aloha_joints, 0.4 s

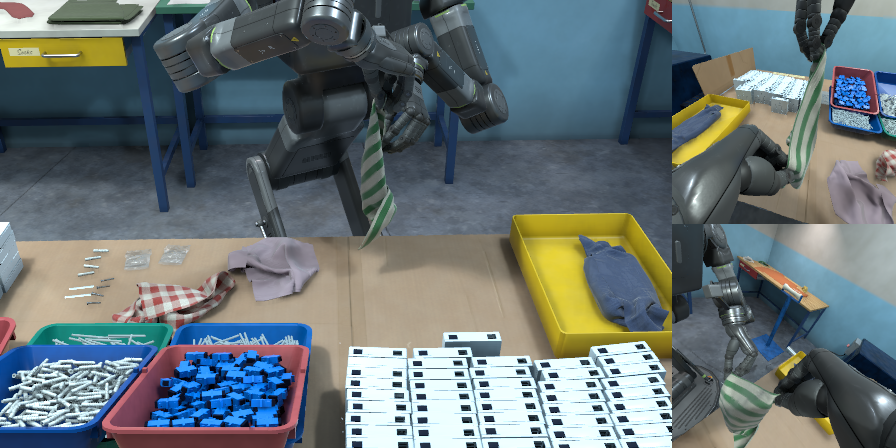R joints 88 40 -63 77 122 -94 -42, 470 -161 356, -23 11 -97, 1 99 11, 0, tips 13 43 125, 20 52 126, 4 50 127, -13 47 122, -28 49 109. L joints 35 9 -55 130 10 -93 87, 360 -95 213, 5 -63 -77, -100 -8 1, 0, tips 15 -42 125, 22 -52 126, 3 -48 125, -12 -47 121, -28 -49 109. Torso joints 297. Base. Camera 1424 -715 808, -76 37 -53, 44 90 -1
[0.605, 0.157, -0.963, 2.272, 0.167, -1.620, 1.516, 0.00, 0.015, -0.042, 0.125, 0.022, -0.052, 0.126, 0.003, -0.048, 0.125, -0.012, -0.047, 0.121, -0.028, -0.049, 0.109, 1.535, 0.706, -1.094, 1.338, 2.134, -1.633, -0.729, 0.00, 0.013, 0.043, 0.125, 0.020, 0.052, 0.126, 0.004, 0.050, 0.127, -0.013, 0.047, 0.122, -0.028, 0.049, 0.109, 0.297, 0.000, 0.000, 0.000]

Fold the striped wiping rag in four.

[0.736, 0.052, -1.058, 2.261, 0.095, -1.923, 1.646, 0.00, 0.017, -0.062, 0.117, 0.020, -0.040, 0.121, 0.004, -0.042, 0.123, -0.012, -0.048, 0.121, -0.028, -0.050, 0.109, 1.517, 0.756, -1.107, 1.386, 2.062, -1.512, -0.637, 0.00, 0.017, 0.064, 0.117, 0.020, 0.037, 0.120, 0.005, 0.042, 0.123, -0.013, 0.048, 0.122, -0.028, 0.049, 0.109, 0.298, 0.000, 0.000, 0.000]
